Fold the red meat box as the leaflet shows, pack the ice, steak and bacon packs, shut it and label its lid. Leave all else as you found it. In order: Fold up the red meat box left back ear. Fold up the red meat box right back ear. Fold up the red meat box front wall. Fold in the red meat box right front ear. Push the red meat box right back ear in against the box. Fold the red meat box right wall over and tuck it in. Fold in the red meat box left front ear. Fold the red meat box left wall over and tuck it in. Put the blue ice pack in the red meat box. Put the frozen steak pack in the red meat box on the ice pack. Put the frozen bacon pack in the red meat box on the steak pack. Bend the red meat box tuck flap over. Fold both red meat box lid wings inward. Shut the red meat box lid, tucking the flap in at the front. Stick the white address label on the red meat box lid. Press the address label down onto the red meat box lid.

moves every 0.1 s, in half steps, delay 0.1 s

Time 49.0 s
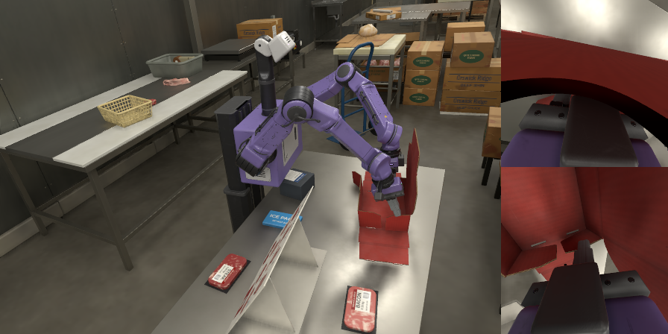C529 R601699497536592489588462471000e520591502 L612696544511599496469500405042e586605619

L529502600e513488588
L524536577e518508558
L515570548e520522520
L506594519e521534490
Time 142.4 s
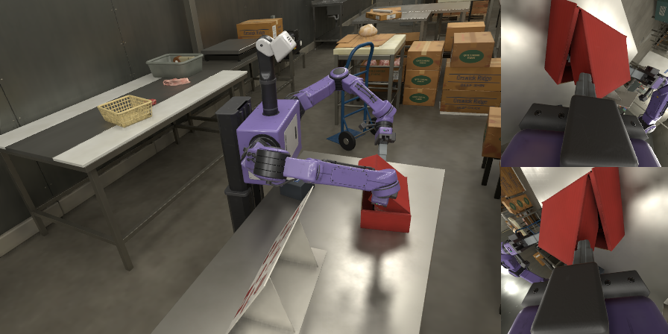C529 R586685504523571567462570439000e495617462 L605685560479571433494431428000e590628675

R477548506 L477548510
R483528490 L490528517500500502500
R485498472 L504498533
R483468454 L515466550
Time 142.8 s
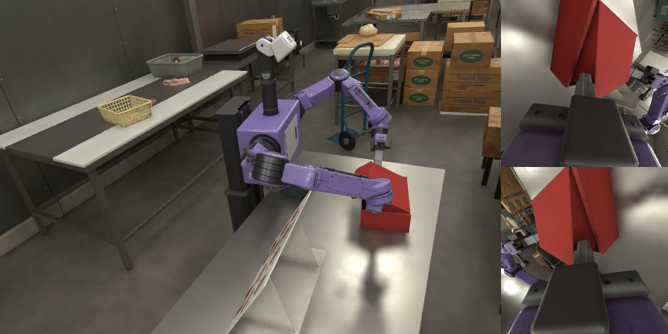C529 R583691503522571567462570440000e494619461 L603690562478571433494431428000e590629676

R478442439 L520438560501504494500
R475428431e450502495 L524414561502512482500
R469422430 L519406546506524464500e470476531
R461422429 L516406522510534447500e483466508
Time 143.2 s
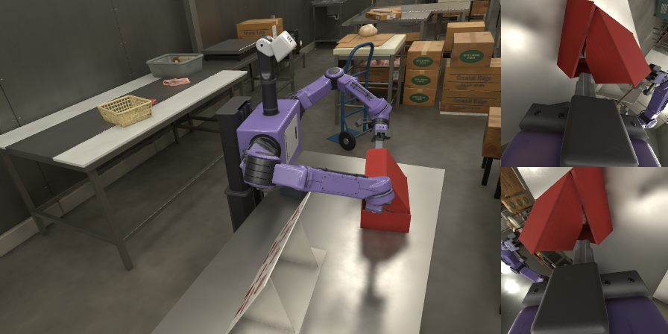C529 R580682495523570567462570440000e488619460 L606681571479572434489431428000e586629682

R464434442 L509416495513544435500
R474456461 L501426472518550430500
L493438455520554428500
L488446440522556430500
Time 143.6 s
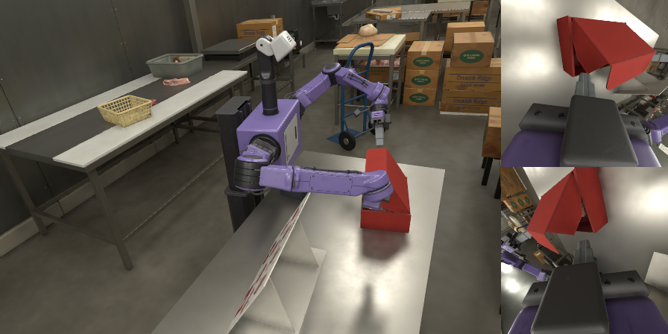C529 R575673486523570567462570440000e480620459 L607667569493582444447449432000e584620680

L485454432525556432500
L484454426527558435500
L480456423531558437500e505438396
L480456423533560439500
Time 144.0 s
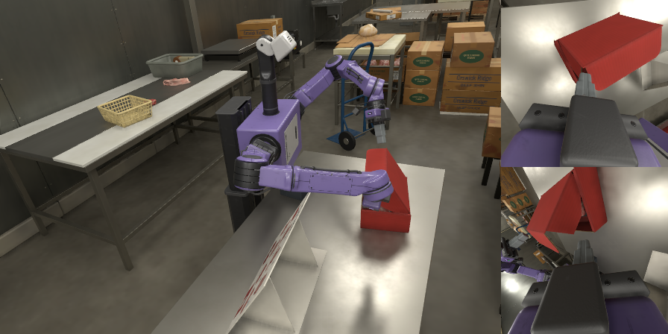C529 R575672486522570567462570440000e480620459 L605660559508589456416483449000e586609666

L478460425537562442500
L476464425540562446500
L474472423544562448500
L470480422546562451500e478466373
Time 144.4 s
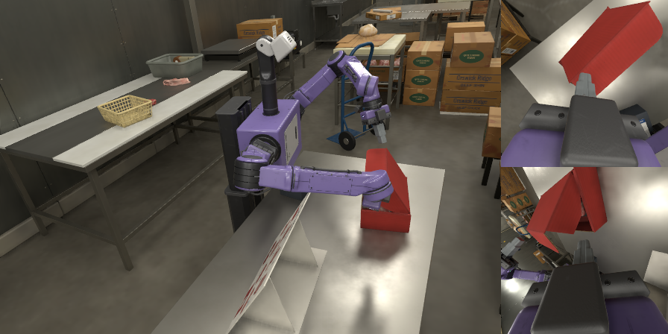C529 R575672486522571567462570440000e480620460 L601654547523592470404518480000e584601648

L466488420547562453500e474476370
L464494420551562455500e468486370
L471498434544552465500
L481500456529534477500
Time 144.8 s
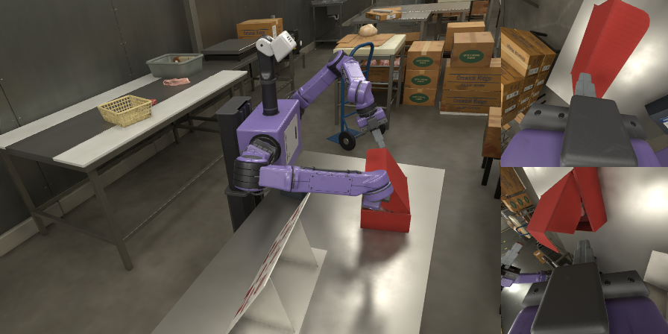C529 R575672486522570567462570440000e480620460 L596653535538591484411541519000e579598627

L490500479
hold
hold
hold
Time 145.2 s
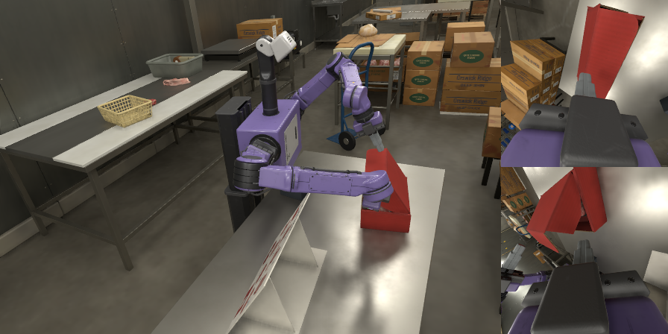C529 R575672486522570567462570440000e480620460 L595653532542590486415544528000e578598623

hold
L508520497500500500540
L517538496500500500540
L519550496500500500540
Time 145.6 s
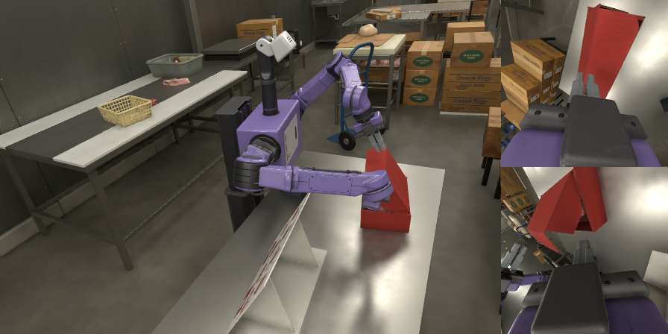C529 R575672486522570567462570440000e480620460 L596655532542590486415544528039e578599623

L512548497500500500523
L500544500500500502500
L492540503e512514497
L483540506502500504500
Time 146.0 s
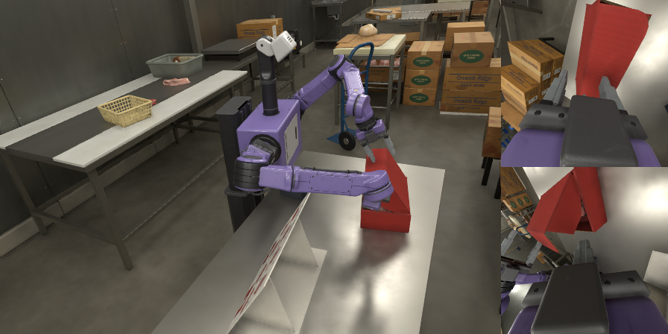C529 R575672486522570567462570440000e480620460 L597662531541590486414543528062e580601622

L481538508502500504500
L479540508501500506500
L479540508501500506500
L479542508503500506500
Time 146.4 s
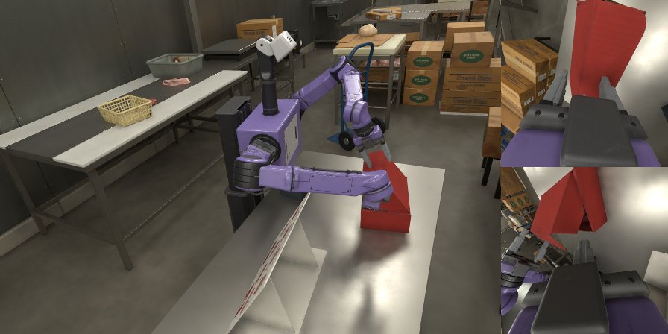C529 R575672486522570567462570440000e480620459 L594668533539591487413541529062e581602622

L481544508503500506500
L483548506503500508500
L485550504503500508500e515522496
L492550503503500508500
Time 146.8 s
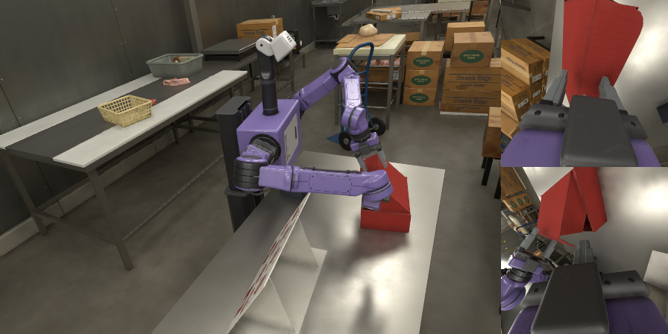C529 R575672486522570567462570440000e480620459 L591674533536593488412537529062e582603621

L496548502503500508500
L504546500503500510500
L510542497503500510500
L515540496503500510500
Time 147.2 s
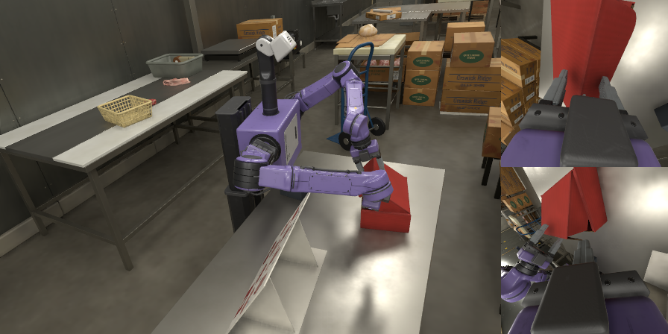C529 R575672486522570567462570440000e480620459 L591682534530595490410532530062e585608620

L519536496503500510500
L521530494505500513500
L523524494505500513500
L517522496502500504500
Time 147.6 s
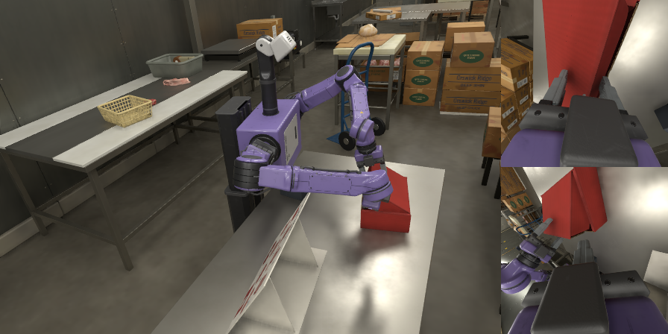C529 R575672486522570567462570440000e480620459 L593687533523597492408525530062e587612618

L508524499499500494500e504510496
L500524500494500481500e498498498
L492526503493500475500
L490526503491500473500
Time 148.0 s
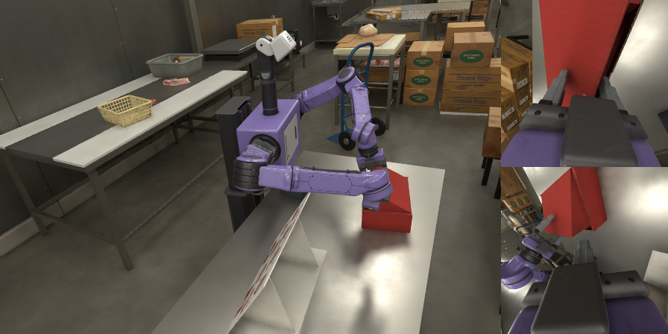C529 R575672486522570567462570440000e480620459 L594690533529595490410531530063e587613618

L489522505491500473500
L492514503
L494508503
hold
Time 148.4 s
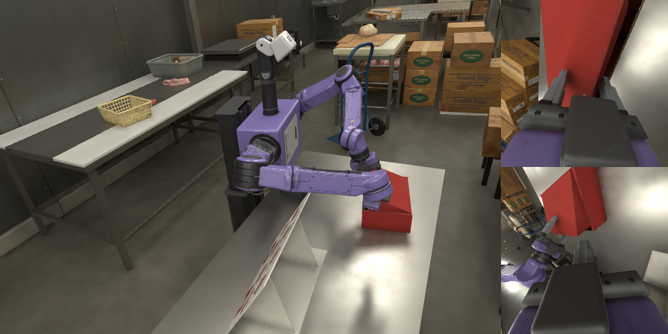C529 R575672486522570567462570440000e480620459 L593693533540591487414542528063e585610617

hold
L500504500500502500500
hold
hold
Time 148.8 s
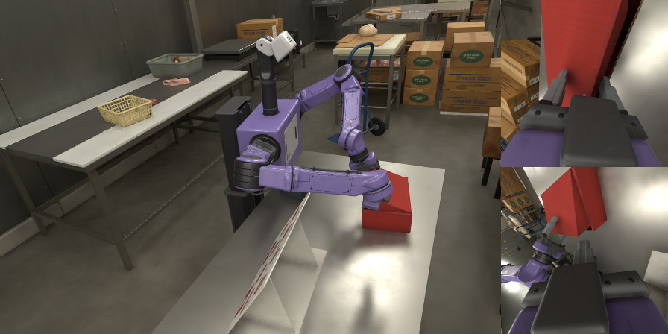C529 R575672486522570567462570440000e480620459 L592693533541590486414543528063e585610616

hold
L496504502506500515531
L490506503509500527500
L485512504514500540500e524538505
L483518504513500544500e526546503
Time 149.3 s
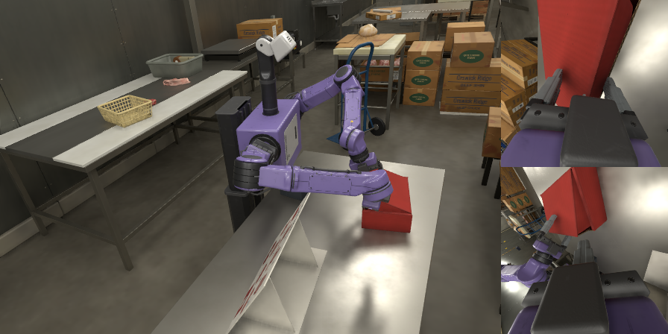C529 R575672486522570567462570440000e480620459 L591694534534593489411536529094e586612617

L485530506512500540500
L485540504510500533500
L492542503508500523500
L498534502504500515500
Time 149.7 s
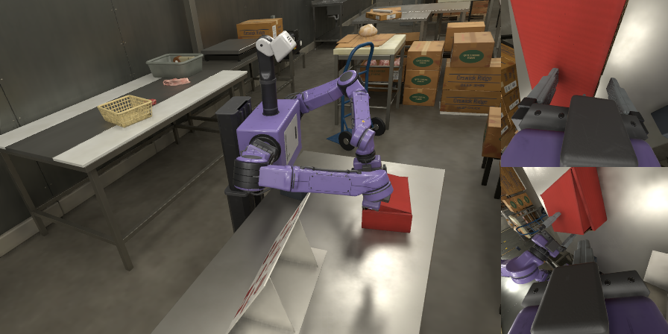C529 R575672486522570567462570440000e480620459 L589698534515599495406516531094e589619616

L500522500503500508500
L500508500
L502488500
L502468500
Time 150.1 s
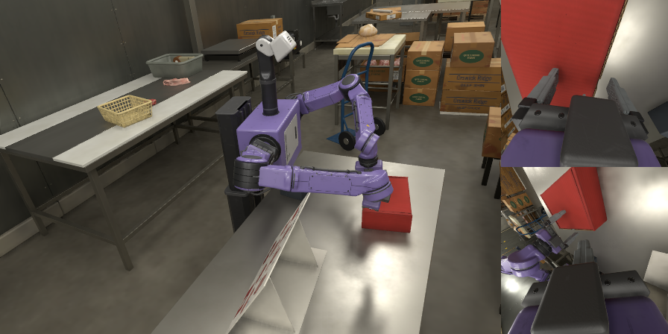C529 R575672486522570567462570440000e480620460 L589701534510599496406511531094e590621616

L502442500e495478510
L500422500e491468513
L498408502e489464513
L498406500e485460512
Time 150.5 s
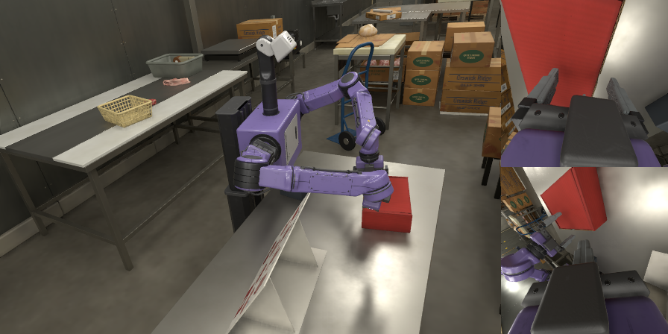C529 R575672486522570567462570440000e480620459 L589692534510599496406510531094e589616618

L500428500
L500458500
hold
hold
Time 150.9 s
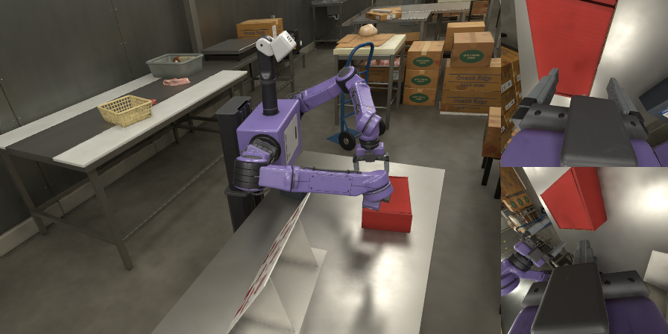C529 R575672486522570567462570440000e480620459 L589682534510599496406510531094e587613619

hold
B499500501
B492500508
B480500521
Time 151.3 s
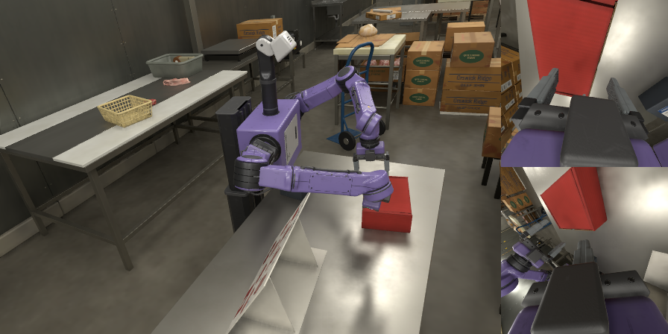C529 R575673486522570568462570440000e480620460 L589681534510599497406510531094e587612619

R498498504 B464499538
L493496507 B451498553
R495494510 B441497563
L495496506 B436496568
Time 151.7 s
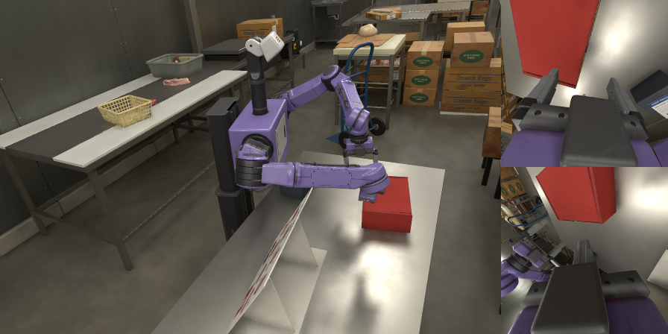C529 R571672504513570570470570435000e481620465 L578681554510599498402510518094e565612637

B434496569
B438496565
B445497556
B456498545
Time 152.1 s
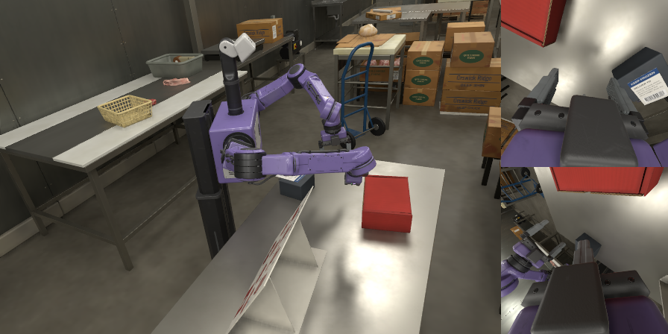C529 R561672527500570571483570431000e480620472 L559681577511599500401511500094e532612657

R504502496 B470499529
B486499514
R505504494 L506504497
hold
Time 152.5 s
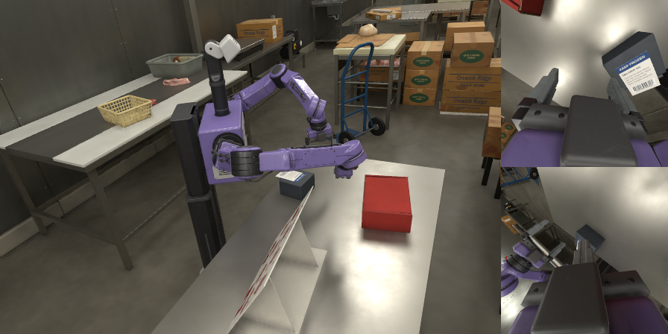C529 R556672533496571571487570430000e479620474 L552681584511599500401511495094e520612662

R502502498
L498498500
hold
hold
